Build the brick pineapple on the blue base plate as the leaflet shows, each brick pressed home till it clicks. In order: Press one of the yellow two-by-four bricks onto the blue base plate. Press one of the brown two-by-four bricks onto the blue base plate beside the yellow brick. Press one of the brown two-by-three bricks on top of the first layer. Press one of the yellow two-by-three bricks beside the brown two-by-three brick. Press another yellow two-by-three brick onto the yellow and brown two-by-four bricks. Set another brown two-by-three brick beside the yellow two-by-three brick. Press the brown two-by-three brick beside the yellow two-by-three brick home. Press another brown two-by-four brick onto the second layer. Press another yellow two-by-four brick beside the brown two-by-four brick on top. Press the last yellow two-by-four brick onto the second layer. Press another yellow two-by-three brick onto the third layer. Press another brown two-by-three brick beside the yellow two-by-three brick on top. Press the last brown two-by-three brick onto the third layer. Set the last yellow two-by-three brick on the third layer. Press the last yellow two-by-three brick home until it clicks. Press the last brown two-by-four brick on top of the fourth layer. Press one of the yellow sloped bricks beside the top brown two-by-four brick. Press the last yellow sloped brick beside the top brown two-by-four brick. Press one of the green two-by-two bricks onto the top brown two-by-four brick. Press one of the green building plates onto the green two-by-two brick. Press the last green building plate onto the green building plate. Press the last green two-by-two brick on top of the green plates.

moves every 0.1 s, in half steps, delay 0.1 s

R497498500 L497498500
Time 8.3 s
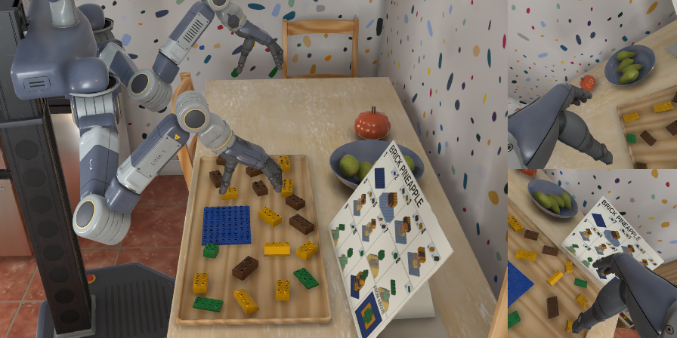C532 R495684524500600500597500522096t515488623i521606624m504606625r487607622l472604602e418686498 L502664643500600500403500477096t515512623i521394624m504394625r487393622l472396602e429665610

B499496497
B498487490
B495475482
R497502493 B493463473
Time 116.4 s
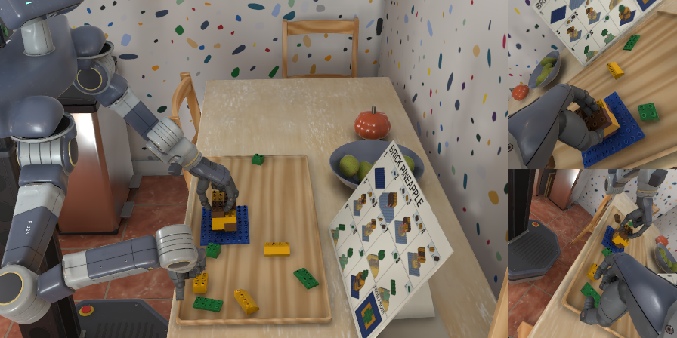C532 R459725490500600500486500599020t517523606i517572607m506543574r490540566l478539559e394691449 L474723562501600500400501498033t516478624i525429625m507430625r490458556l478458551e435715626

R518520571500438500500e595486508 L496462512500518500500t500518500i500481500m500482500r500502506l500501503e517484514
R519526574500440500500e595492518 L496472527500536500500t500522500i499478500m500477500l501502506e495498538
R517530570500444500500e590490522 L493480551500550500500l500500503e468512563
R513528561500452500500e582476519 L493486576500558500500m499492500r500500502l500500503e445520579
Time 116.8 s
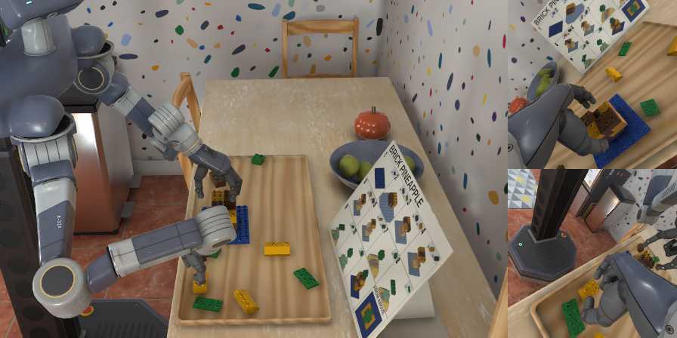C532 R464731505500600500444500583020t517523606i517572607m506543574r490540566l478539559e415688452 L473717567501600500402501522079t516500624i524406625m507406625r490460562l478460556e434714633

R509524546501468498500e560480515 L492498595499562502500t499502500r500500502l500500502e418524582
R508518530501482498500 L490508608500562500500r500500502
R502510514 L489516612501558498500r500500502
R499502504500498500500 L491526614500556500500r500500502l501500501
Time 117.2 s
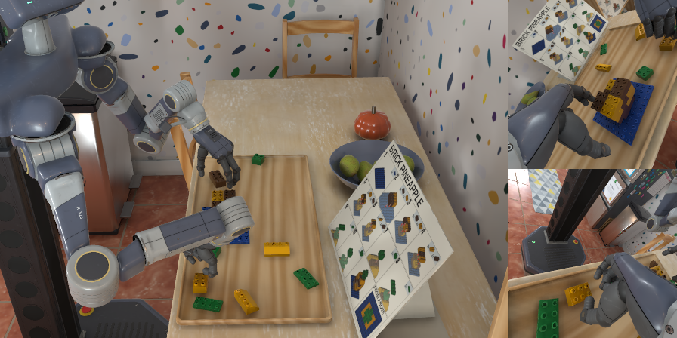C532 R466735512500600500431500572020t517523606i517572607m506543574r490540566l478539559e423686454 L472717587501600499419501559083t515502624i524404625m506404625r490460564l478460558e419719646

L491538614502554501500
L492546609502552501500
L492550595502550501500l500501501
L492550580501544498500
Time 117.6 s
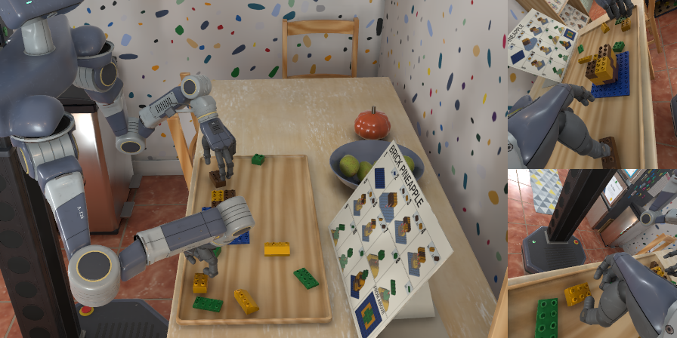C532 R466735512500600500430500572020t517523606i517572607m506543574r490540566l478539559e424686455 L471726610500600499448501585083t515502624i524404625m506404625r490460566l479460559e403722651

L493542559501526498500
L495532538502510501500
L497518518
hold
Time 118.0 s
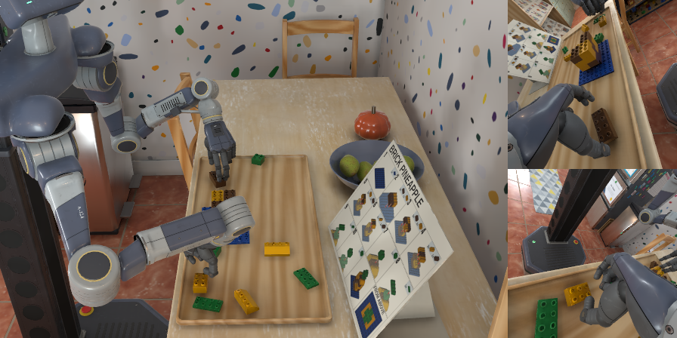C532 R466735513500600500430500572020t517523606i517572607m506543574r490540566l478539559e424686455 L470735622500600499463501593083t515502624i524404625m506404625r490460566l479461560e398722652

hold
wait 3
L498498499
hold
hold
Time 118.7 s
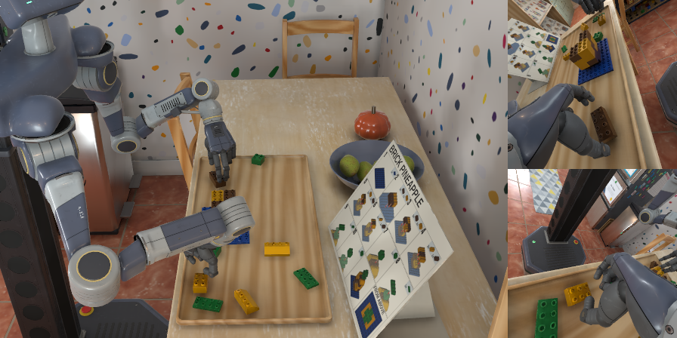C532 R466735513500600500430500572020t517523606i517572607m506543574r490540566l478539559e424686455 L470735621500600500463500593083t515502624i524404625m506404625r490460566l479461560e398722652

hold
R496526502
R494550501
R496538499
hold
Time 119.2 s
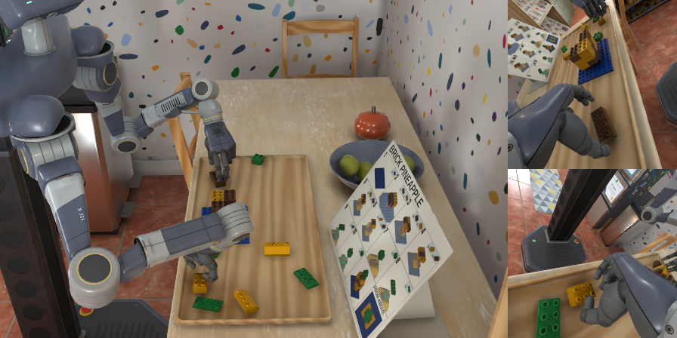C532 R465740513500600500430500572020t517523606i517572607m506543574r490540566l478539559e423689456 L470735621500600500463500593083t515502624i524404625m506404625r490460566l479461560e398722652

hold
hold
hold
R499500502t501505500i501495500
hold
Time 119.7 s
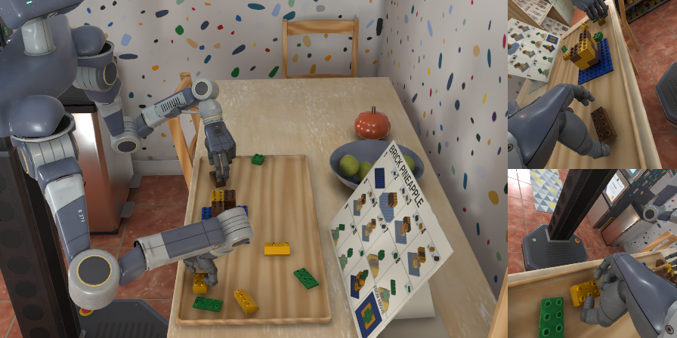C532 R465742513500600500430500572018t517523606i517570608m506543574r490540566l478539559e423689456 L470735621500600500463500593083t515502624i524404625m506404625r490460566l479461560e398722652

Ri500495500
Rt500498500i500499500
Rt499501499i500497499m500500499r500500499l501500499
Rt500504499i501495498m500500497r500500497l501500497
Rt500503499i501497498
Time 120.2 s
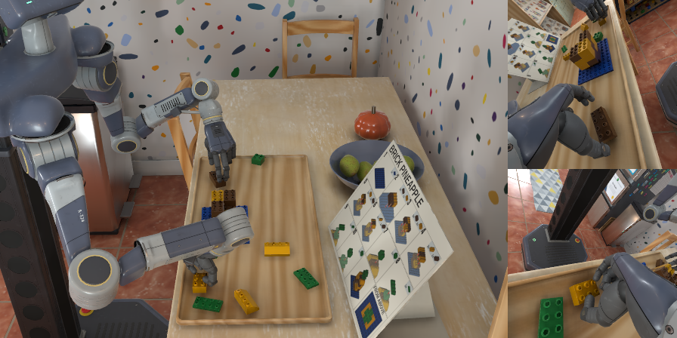C532 R465742513500600500430500572016t517525606i517567608m506543573r490540565l479539559e423689456 L470735621500600500463500593083t515502624i524404625m506404625r490460566l479461560e398722652

R498496499t501505499i501495499m500500497r500500497l500500497
R498478499m500500497r500500497
R499456504t500505498i500494498m500500497l501501498e509480494
R506450526t500506498i501493498m500500497r500500497l501501498e528476502
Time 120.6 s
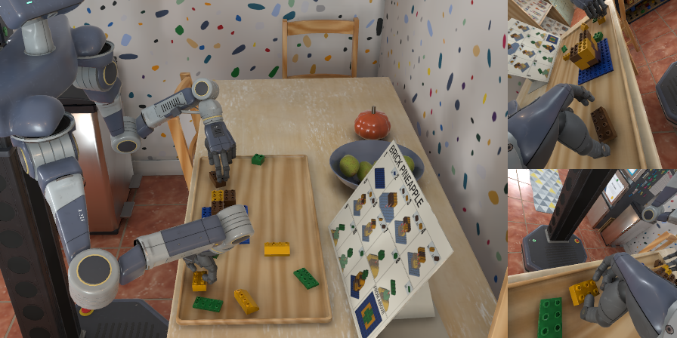C532 R465737513500600500430500572015t518525607i517567608m506544569r490540561l479540555e423687455 L470735621500600500463500593083t515502624i524404625m506404625r490460566l479461560e398722652

R515454552500498500500
R523454575500496500500m500500497r500501497l500500498
R526454589
R527456594500498500500m500500497r500501498l500501498e574476552
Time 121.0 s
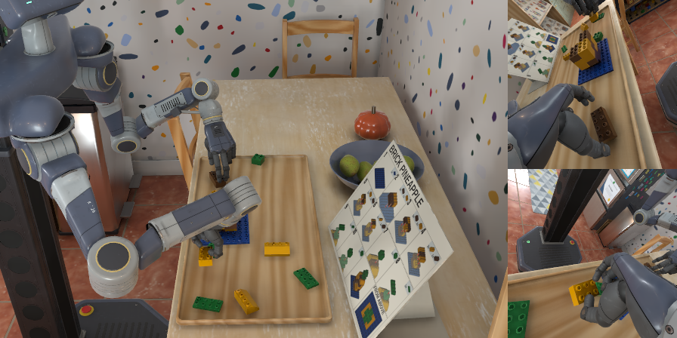C532 R470727528500600500429500570015t517525607i517567608m506544565r490541558l479540553e436684462 L470735621500600500463500593083t515502624i524404625m506404625r490460566l479461560e398722652

R528462596501496498500e572472558 Le498496506
R529466598501496498500e569476566
R529474598m500501499r500501499l500501499e563480574
R528482593501498498500e555484575
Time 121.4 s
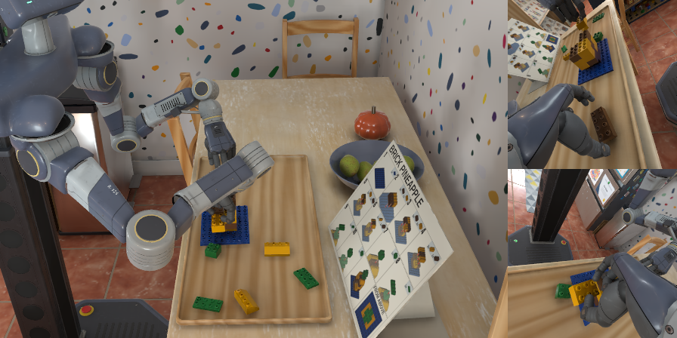C532 R477720549500600500427500569015t517525607i517567608m506544563r490541557l478541551e451678476 L470735621500600500463500593083t515502624i524404625m506404625r490460566l479461560e398721653

R523492582501498498500e544486570
R517498563501498498500r499502499
R511502540
R505504518
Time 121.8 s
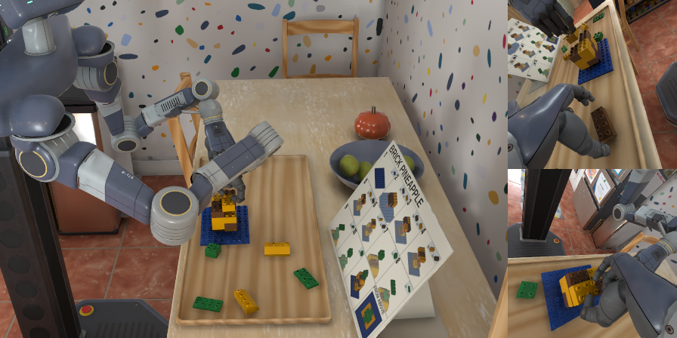C532 R482719564500600500426500568015t517525607i517567608m506545563r490543556l478542551e458676488 L470735622500600500463500593083t515502624i524404625m506404625r490460566l479461560e398721653

hold
hold
L498500499
hold
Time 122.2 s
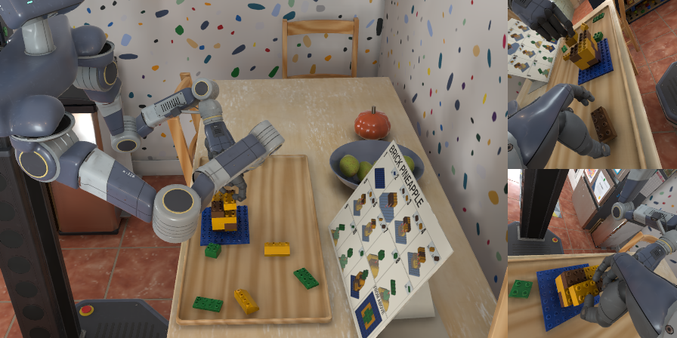C532 R482720564501600500426500568015t517525607i517567608m506545563r490543556l478542551e459676489 L470735621500600500463500593083t515502624i524404625m506404625r490460566l479461560e398721653

hold
hold
R497498498
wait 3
R500504500499502504500
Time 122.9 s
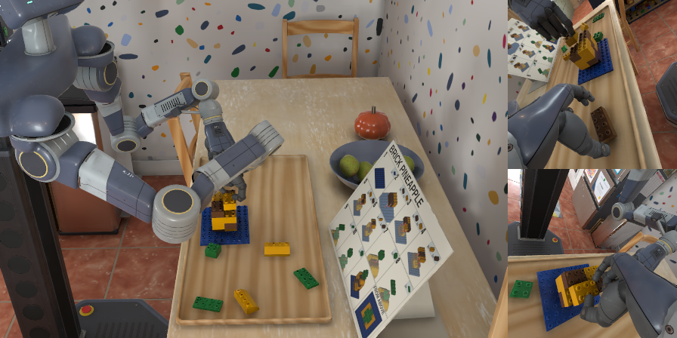C532 R482719564501600500426500568015t517525607i517567608m506545563r490543556l478542551e458676488 L470735621500600500463500593083t515502624i524404625m506404625r490460566l479461560e398721653

R501508498499504509500
R500516500500502507500
R496522502
R496520502
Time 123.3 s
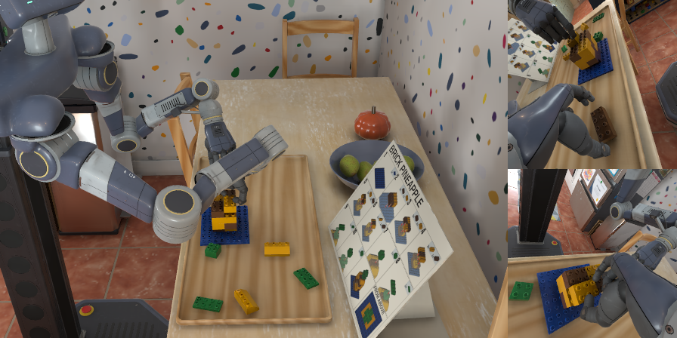C532 R482723564496600500427497569015t517525607i517567608m506545563r490543556l478542551e458678490 L470735621500600500463500593083t515502624i524404625m506404625r490460566l479461560e398721653

R497514500
R497508500
R494506501
R496510499
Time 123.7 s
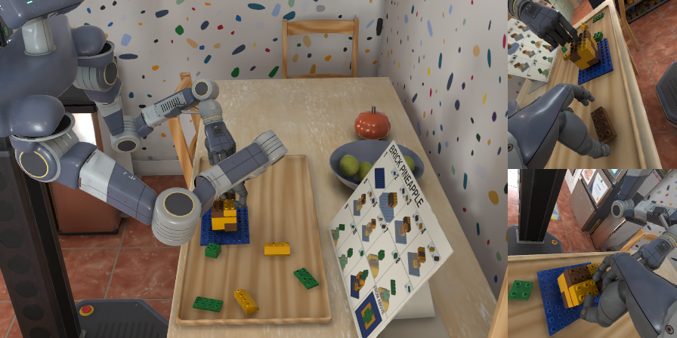C532 R482725564496600500428497569015t517525607i517567608m506545563r490543556l478542551e458679490 L470735621500600500463500593083t515502624i524404625m506404625r490460566l479461560e398721653

R497516498
R498512499
R498506499
hold
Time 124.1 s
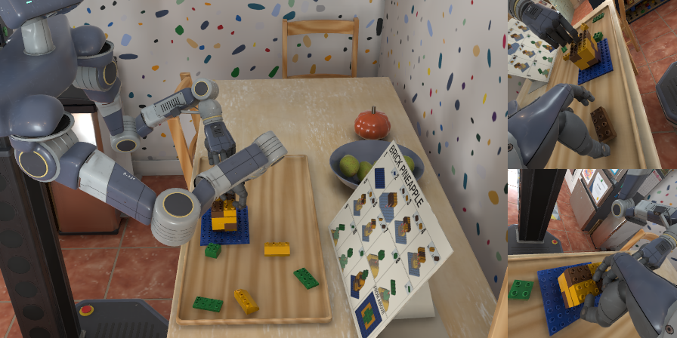C532 R482725564496600500428497569015t517525606i517567608m506545563r490543556l478542551e458680490 L470735621500600500463500593083t515502624i524404625m506404625r490460566l479461560e398721653

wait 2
Rt500503499i500496499
R497504498t500500499i500499500
Rt500498500i500502500
R498502499t500497500i500503500
R498492499t500495501i500505500
R498484496500508500500e500490490
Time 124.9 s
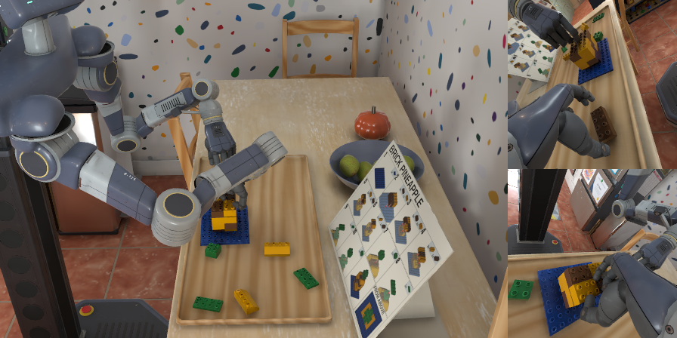C532 R482726564496600500427497569018t517524606i517570608m506545563r490543556l478542551e458680490 L470735622500600500463500593083t515502624i524404625m506404625r490460566l479461560e398721653

R498488479499542494500t500498500m500499503r500499502l500499501e476502444
R502496460499578492500i499501500m500500506r501496504l501497503e444518402
R501500450500598493500t499501500m500500506r500499505l500499504e424528395
R501502454500596497500m500500506r500499503l500499503e425526415
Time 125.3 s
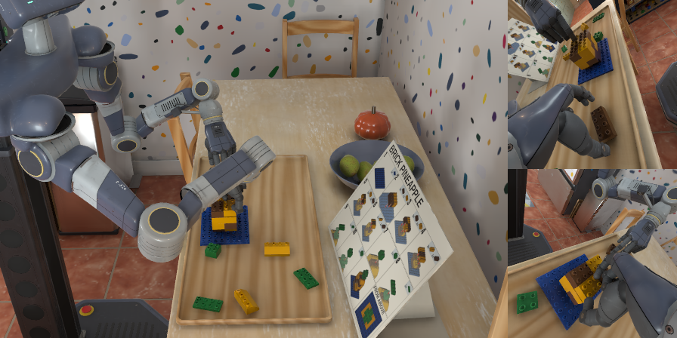C532 R482724559500600499460501592023t517521606i517573608m506544567r490541559l478540553e452681479 L470735622500600500463500593083t515502624i524404625m506404625r490460566l479461560e398721653

R500506476502560501500m500499505r500501504l501499505e452518454
R500514493502520501500m500500504
R500526500r500501503l501500504
R498538499498500499500i500500501m500500501r500500502
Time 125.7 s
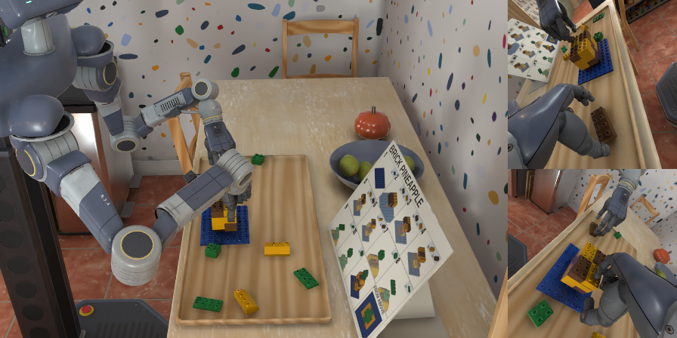C532 R483725554500600501496499600021t516521606i517572607m506544573r490541563l479539558e441685467 L470735621500600500463500593083t515502624i524404625m506404625r490460566l479461560e398721653

R497534498l500500501
R499526494i499503505r500499501
R499502494i498505506
R499484494i498505507r500499501
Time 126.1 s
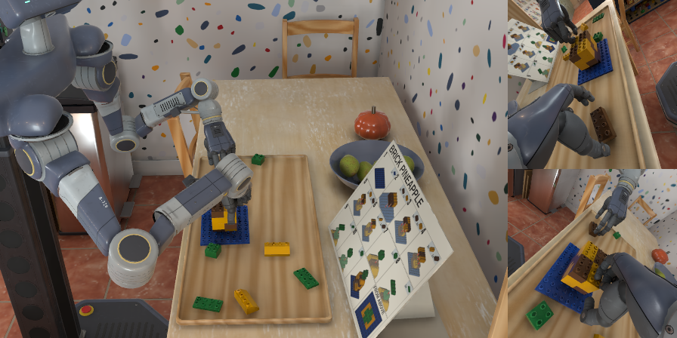C532 R482727554501600502496498600020t516522606i517571606m506543574r490541565l479539560e440687467 L470735621500600500463500593083t515502624i524404625m506404625r490460566l479461560e398721653

R498484499i499505505
hold
R497496500i500501500
Ri500498498
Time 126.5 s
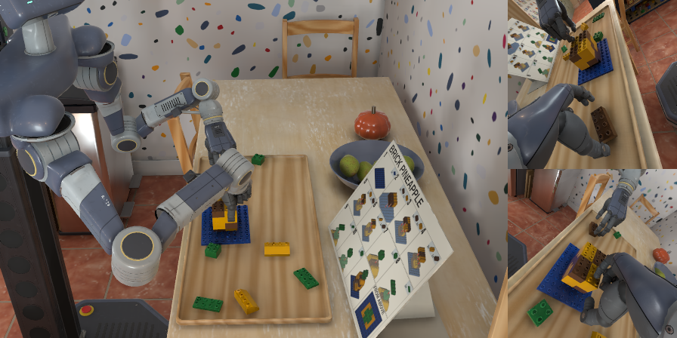C532 R483725554500600500496500600023t516522606i516575611m506543574r490540566l479539560e441685467 L470735621500600500463500593083t515502624i524404625m506404625r490460566l479461560e398721653

Ri500497497
hold
R497498500t500497500i500503499 L498504499t500496500i500505500m500504500
R497488500t500496500e506488499 L497524500t500495500i500506500m500505500
R498478499500502500500 L497540500i500506500m500505500
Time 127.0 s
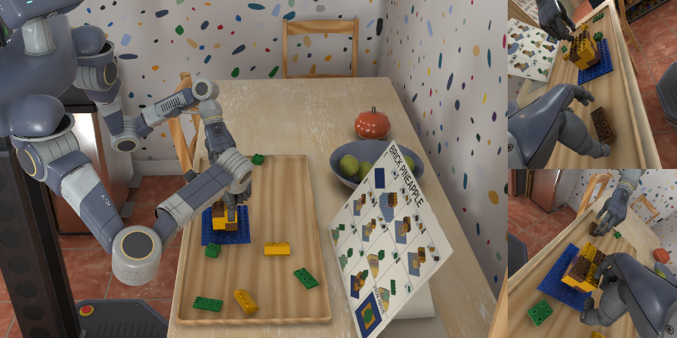C532 R483725554500600500496500600022t516521606i516573608m506543574r490540566l479539560e441685467 L470735621500600500463500593081t515501624i524405625m506405625r490460566l479461560e397721652

R501482496500520500500 L497530500t500496500i500506500m500505500
R500490490500540500500 Lt500496500i500506500m500505500
R499494484500554500500 Lt500496500i500506500m500505500
R501496478500562500500e467498470 Lt500496500i500506500m500505500
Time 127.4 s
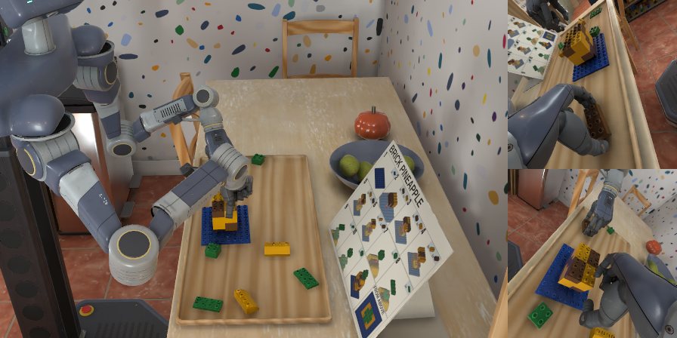C532 R483721553500600500511500599027t516518606i516576608m506543574r490540566l479539560e439683465 L470741622500600500463500593067t515495624i524414625m506412625r490460566l479461560e395723649

R504498471500566500500e467498470 Lt500496500i500505500m500505500
R504500466500568500500e467506477 Lt500501500i499500500m500505500
R505502462500568500500e467512481 Lm500502500
R507504456500568500500e469516488 Lt501484500i499507500m500506499r500500499l500499499
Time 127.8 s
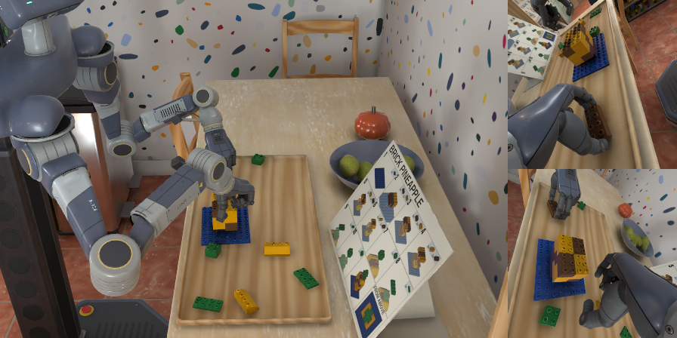C532 R484721547500600499556501583027t516518606i516576608m506543574r490540566l479539560e432684459 L470741622500600500463500593061t515494624i524418625m506417626r490460566l479461560e395723649

R507506451500566500500e472522495 Lt502466495i499516498m500513497r500500497l501500497
R507506449500566500500e477524498 L498496499t503456490i499521497m500519495l501500497
R508510447500568500500e482524502 L498478499i499521496m500520494r500500497l501500497
R507512444498568499500 L500456497500496500500t503458489i498523496m499522494r500500497l501500497
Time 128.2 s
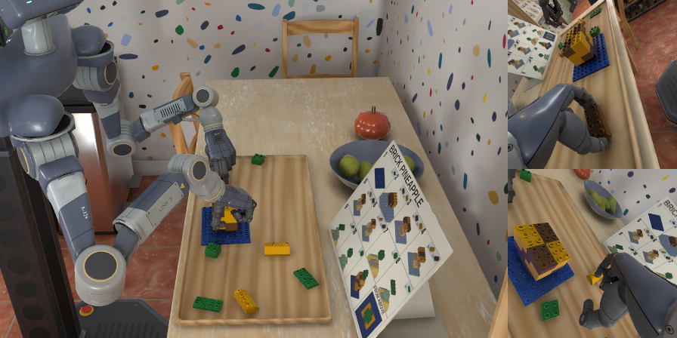C532 R485722537500600500589500545027t516518606i516576608m506543574r490540566l479539560e425688457 L470741621500600500463500593057t515491625i523418625m506418625r490460563l479461558e395723649

R507512441498566499500 L502446480500482500500r500500497
R508514440499566502500 L504446459500468500500r500500497l500500498
R509516438499568502500e500518514 L507446439500454500500
R509516438499568502500e504516515 L510446424500446500500m500521494r500499497l500499498
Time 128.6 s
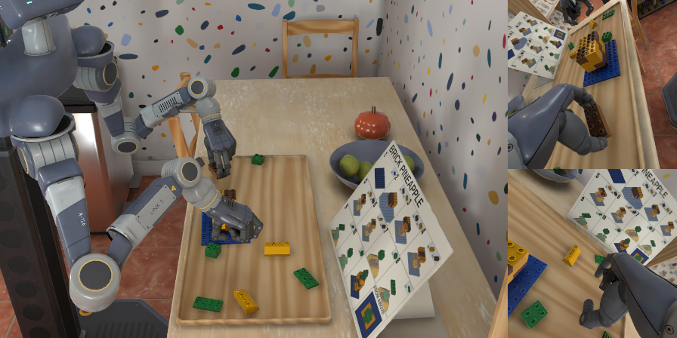C532 R487725524500600500600500496027t516518606i516576608m506543574r490540566l479539560e422694459 L470730617500600500451500587057t515491625i523419625m505418625r490460560l479461554e399722651

R508518440499566502500e506518519 L511450415500444500500
R510518441497566500500e509520521 L512458410500442500500
R509518443497568500500e514518522 L511468408500442500500r499499499l500499499
R507520444500566500500e514518525 L511476408500442497500
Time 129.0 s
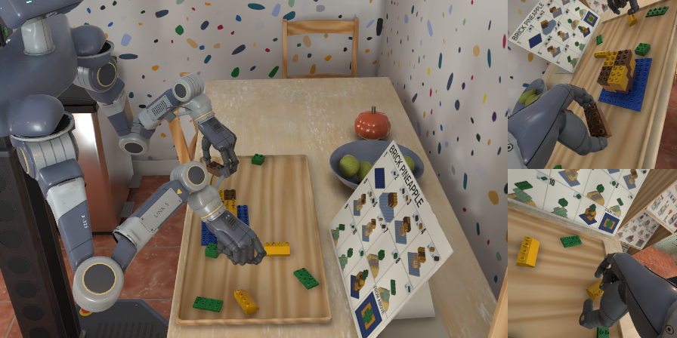C532 R490729510500600500585500447027t516518606i516576608m506543574r490540566l479539560e422698463 L473720599499600501420499560057t515490625i523419625m506418625r491460557l479460552e409721649

R507518451500560500500e514516522 L512484410500442497500
R505516457499552502500e515512520 L511492415498442499500r500498499l500499499
R504516463497534500500e505506511 L510498424498446499500
R504514471498518499500 L507500434498454499500
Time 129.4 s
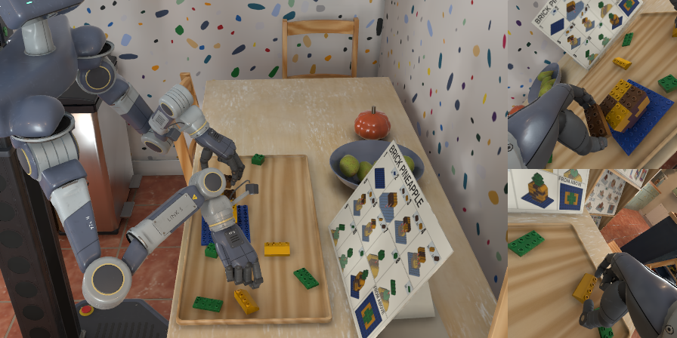C532 R492733498499600500550501413027t516518606i516576608m506543574r490540566l479539560e425702467 L476716578500600501401500516057t515490625i523419625m506418625r490458556l478458551e433714636

R500506483 L504502449498470499500
R499500494 L503504465498486499500
L500504483500494500500
hold
